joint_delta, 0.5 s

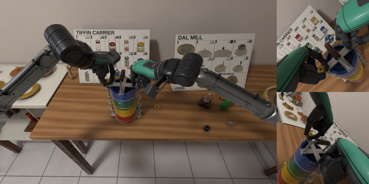R joints 53 42 -56 121 44 -54 25, 472 12 212, 25 26 -93, 66 66 36, 0, tips 21 44 80, 17 51 125, 6 44 74, -10 40 66, -22 38 60. L joints 50 41 -40 122 43 -92 39, 473 114 221, 1 -1 -100, -97 26 -1, 0, tips 6 -39 124, 26 -54 123, 7 -45 70, -9 -41 63, -21 -39 57. Torso joints 306. Base. Head 0 42. Camera 109 0 543, 70 0 -72, 0 -100 0

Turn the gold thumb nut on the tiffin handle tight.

R497499494491500500495500t500500500i500499499m500500500r500500500l500500501 L502498499494500502498516t505513500i494483502m500500499r500500500l500500500 B500500500
